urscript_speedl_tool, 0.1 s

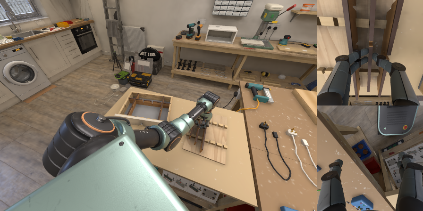R 312 660 -159, 6 100 -4, -66 7 75, 126, tips 0 -75 146, 12 74 147, -12 74 147. L 273 659 467, 0 100 0, -92 0 39, 6, tips 0 12 145, 12 -11 147, -12 -11 147. Base. Head 49 45. Camera 721, 0 71 70, 100 0 0

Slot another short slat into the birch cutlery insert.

speedl(in_tool([0.000, 0.000, 0.000, 0.00, 0.00, 0.00]), a=5) # right
rq_move(0) # right
set_thumb([0.000, 0.000, 0.000]) # right
set_index([0.000, 0.000, 0.000]) # right
set_middle([0.000, 0.000, 0.000]) # right
speedl(in_tool([0.000, 0.000, 0.000, 0.00, 0.00, 0.00]), a=5) # left
rq_move(255) # left
set_thumb([0.000, -0.083, -0.027]) # left
set_index([0.000, 0.065, -0.017]) # left
set_middle([0.000, 0.015, -0.018]) # left
set_base([0.000, 0.000, 0.00])
set_head([0.00, 0.00])
